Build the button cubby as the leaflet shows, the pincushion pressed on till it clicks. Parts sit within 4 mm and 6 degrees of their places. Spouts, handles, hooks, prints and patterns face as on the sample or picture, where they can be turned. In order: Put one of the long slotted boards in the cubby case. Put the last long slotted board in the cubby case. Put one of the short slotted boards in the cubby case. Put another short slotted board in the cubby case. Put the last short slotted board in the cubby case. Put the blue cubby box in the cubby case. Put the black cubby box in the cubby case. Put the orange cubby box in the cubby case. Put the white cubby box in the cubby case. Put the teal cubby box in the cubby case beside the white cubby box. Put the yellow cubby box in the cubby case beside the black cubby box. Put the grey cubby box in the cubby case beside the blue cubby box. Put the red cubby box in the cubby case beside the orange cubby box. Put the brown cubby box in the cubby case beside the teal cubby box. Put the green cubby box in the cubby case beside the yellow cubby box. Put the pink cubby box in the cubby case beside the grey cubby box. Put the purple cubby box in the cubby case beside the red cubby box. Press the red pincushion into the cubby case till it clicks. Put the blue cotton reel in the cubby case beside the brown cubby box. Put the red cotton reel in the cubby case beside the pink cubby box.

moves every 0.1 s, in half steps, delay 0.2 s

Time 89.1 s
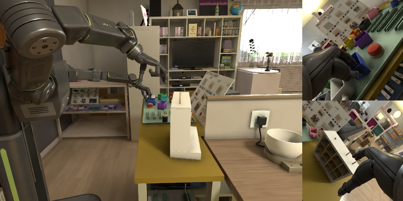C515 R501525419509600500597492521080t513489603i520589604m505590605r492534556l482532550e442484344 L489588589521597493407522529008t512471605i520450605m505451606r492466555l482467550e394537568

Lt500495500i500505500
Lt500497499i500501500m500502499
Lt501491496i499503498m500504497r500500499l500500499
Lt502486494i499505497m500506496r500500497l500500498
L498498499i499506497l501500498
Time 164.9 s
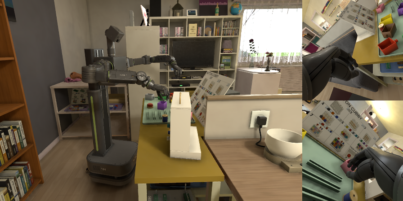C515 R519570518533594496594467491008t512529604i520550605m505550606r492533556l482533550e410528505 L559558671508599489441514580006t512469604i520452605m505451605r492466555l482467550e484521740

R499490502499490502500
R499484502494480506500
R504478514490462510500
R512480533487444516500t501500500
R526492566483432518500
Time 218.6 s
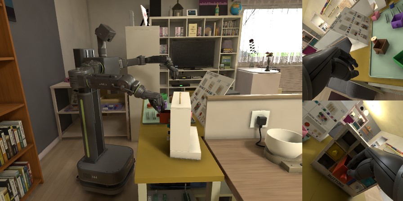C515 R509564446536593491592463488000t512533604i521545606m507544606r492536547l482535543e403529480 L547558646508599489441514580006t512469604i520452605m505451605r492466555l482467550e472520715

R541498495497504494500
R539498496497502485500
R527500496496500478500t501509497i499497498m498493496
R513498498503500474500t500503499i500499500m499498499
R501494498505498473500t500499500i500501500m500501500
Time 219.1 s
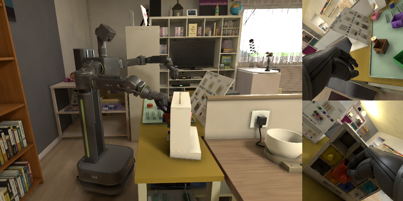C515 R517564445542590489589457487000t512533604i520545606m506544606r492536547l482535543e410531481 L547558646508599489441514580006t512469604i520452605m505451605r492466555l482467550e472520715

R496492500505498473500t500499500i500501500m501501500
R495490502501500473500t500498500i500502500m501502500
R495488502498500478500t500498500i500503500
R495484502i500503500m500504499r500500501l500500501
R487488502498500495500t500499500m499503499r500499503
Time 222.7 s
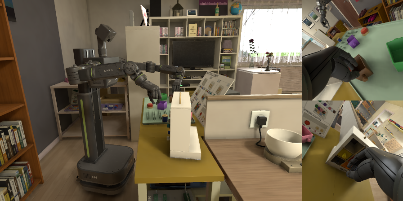C515 R503558461513599494591486461006t512530604i520549606m506549605r492534555l482533550e401525480 L545582608494599489541513590011t513472604i520449605m505449605r492466555l482467550e495533667

hold
hold
hold
L497498505
hold
hold
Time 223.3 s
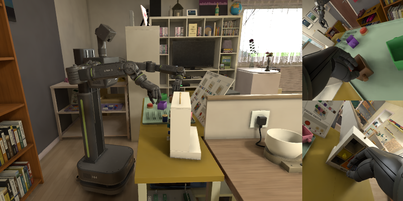C515 R503558461513599494591486461006t512530604i520549606m506549605r492534555l482533550e401525480 L545582608495599489542512590011t513472604i520449605m505449605r492466555l482467550e495533666

hold
L498506504
L496512503
L496522503499500502500
L496528503
L497528501
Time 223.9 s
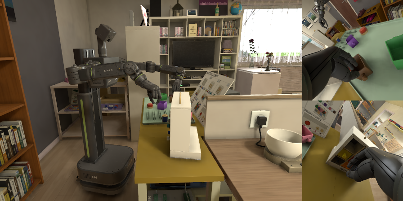C515 R503558461513599494591486461006t512530604i520549606m506549605r492534555l482533550e401525480 L545583608495599489542512590011t513472604i520449605m505449605r492466555l482467550e495534666

L497520501
L497510501
hold
hold
Lt500498500i500502500m500502500
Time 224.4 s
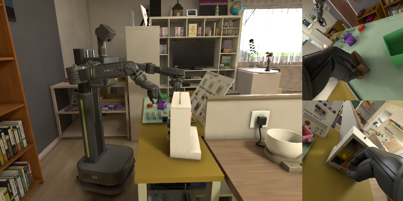C515 R503558461513599494591486461006t512530604i520549606m506549605r492534555l482533550e401525480 L545588608494599489542513590011t513472604i520449605m505449605r492466555l482467550e495536664

L498500504t500496500i500505500m500504500
Lt500496500m500504500
Lt500496500i500505500m500505500
Lt500496500i500505500m500505500
Lt500496500i499505500m500505500
Lt500498499i499501499m500501499
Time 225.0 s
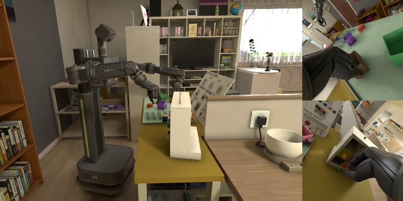C515 R503558461513599494591486461006t512530604i520549606m506549605r492534555l482533550e401525480 L546588608494599489542513590003t513469604i520453605m505453605r492466555l482467550e495536664

Lt500493497i499503498m500502498r500500499l500500499
Lt501488495i499504497m500504497r500500497l500500498
Lt501487495i499506498m500506497
Ll501500498
Li498506498r500500498l501500498
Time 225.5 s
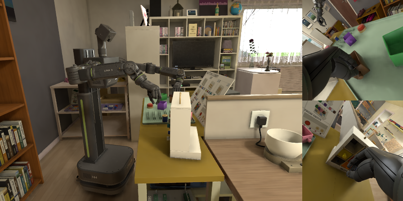C515 R503558461513599494591486461006t512530604i520549606m506549605r492534555l482533550e401525480 L546588608494599489542513590000t513467604i520455605m505455605r492466553l482467549e495536664

L496496503r500500498
L496488503r499500498l500500498
L492476502
L481452506r500500498l500500498e500472534
L467432510e497460555
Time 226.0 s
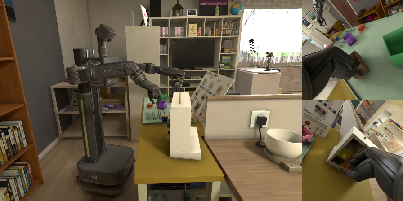C515 R503558461513599494591486461006t512530604i520549606m506549605r492534555l482533550e401525480 L545587608494599489542512590000t513467604i520456605m506455605r492466551l483467546e495536665

L451416515
L441412516t502488496m499506497r500499498l500499498
L445426514
L458446511
L477470506
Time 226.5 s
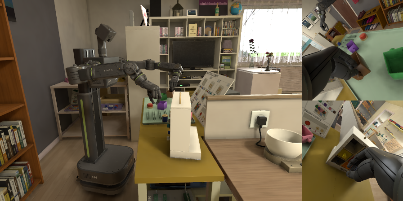C515 R503558461513599494591486461006t512530604i520549606m506549605r492534555l482533550e401524480 L537572610495599489542512590000t513466604i520455605m506455605r492466548l482466544e492526681

Lr499499500l500499499
L496496503
hold
hold
B500498500
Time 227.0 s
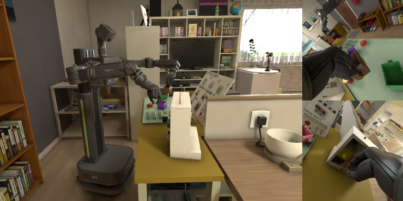C515 R503558461513599494591486461006t512530604i520549606m506549605r492534555l482533550e401524480 L533567611494599489542512590000t513466604i520455605m506455605r491465547l482465543e492525683

B499494500
B499487500
B498479500
B498472500
B497466500
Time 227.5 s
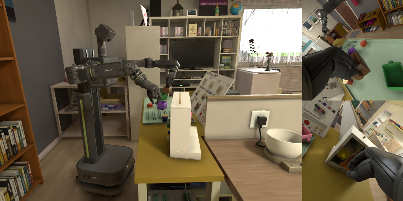C515 R503557460513599494591486461006t512530604i520549606m506549605r492534555l482533550e401524478 L533567609494599489542513590000t513466604i520455605m506455605r491465547l482465543e491525681

B497459500
B496453500
B495448500
B495444500
B495440500
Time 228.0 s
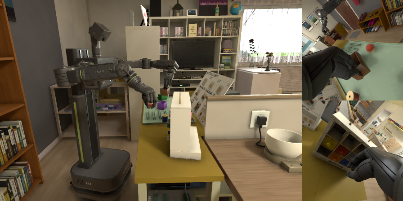C515 R497557441513599494591486461006t512530604i520549606m506549605r492534555l482533550e395524459 L527567591494599489542513590000t513466604i520455605m506455605r491465547l482465543e485525663

B494437499
B494433499
B494431500
B494430500
B494430500
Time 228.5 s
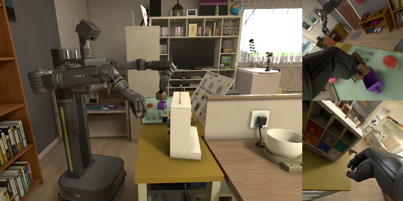C515 R485557406513599494591486461006t512530604i520549606m506549605r492534555l482533550e382524421 L515567556494599489542513590000t513466604i520455605m506455605r491465547l482465542e472525625

B494429500
B494430500
B494432500
B494435500
B494438500
